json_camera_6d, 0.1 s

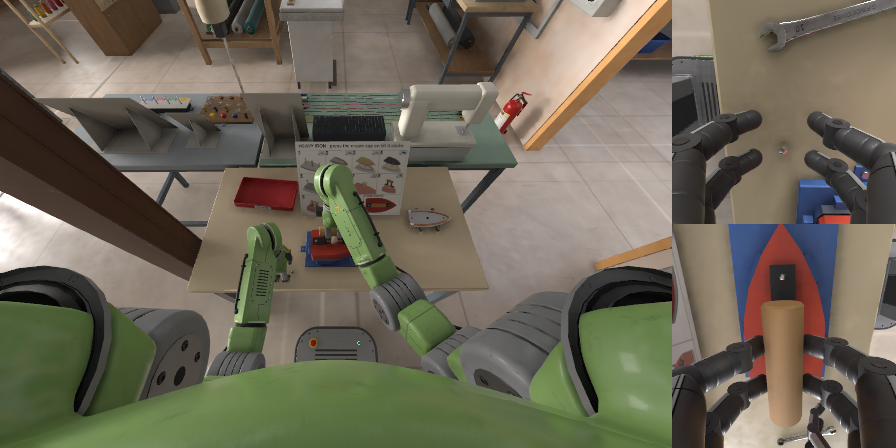R -6 23 754, 0 49 87, 2 87 -49, 23, tips 18 -19 146, 18 20 146, -18 20 145, -18 -19 146. L -188 163 808, 0 50 87, -1 -87 50, 35, tips 18 26 146, 18 -26 146, -18 -26 146, -18 26 146. Base. Head 0 60. Camera 820, 0 -50 -87
{"right": {"position": [-0.006, 0.023, 0.754], "rotation": [1.000, -0.018, 0.015, 0.023, 0.870, -0.493], "gripper": 0.023, "thumb": [0.018, -0.019, 0.146], "index": [0.018, 0.020, 0.146], "middle": [-0.018, 0.020, 0.145], "ring": [-0.018, -0.019, 0.146]}, "left": {"position": [-0.188, 0.163, 0.808], "rotation": [-1.000, 0.008, -0.005, -0.009, -0.868, 0.496], "gripper": 0.035, "thumb": [0.018, 0.026, 0.146], "index": [0.018, -0.026, 0.146], "middle": [-0.018, -0.026, 0.146], "ring": [-0.018, 0.026, 0.146]}, "base": [0.000, 0.000, 0.000], "head": [0.001, 1.049]}

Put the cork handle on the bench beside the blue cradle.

{"right": {"position": [-0.005, 0.012, 0.738], "rotation": [1.000, -0.018, 0.015, 0.023, 0.870, -0.493], "gripper": 0.008, "thumb": [0.018, -0.001, 0.138], "index": [0.018, -0.005, 0.135], "middle": [-0.018, -0.005, 0.135], "ring": [-0.018, 0.005, 0.135]}, "left": {"position": [-0.188, 0.163, 0.807], "rotation": [-1.000, 0.007, -0.005, -0.009, -0.868, 0.496], "gripper": 0.035, "thumb": [0.018, 0.026, 0.146], "index": [0.018, -0.026, 0.146], "middle": [-0.018, -0.026, 0.146], "ring": [-0.018, 0.026, 0.146]}, "base": [0.000, 0.000, 0.000], "head": [0.001, 1.047]}
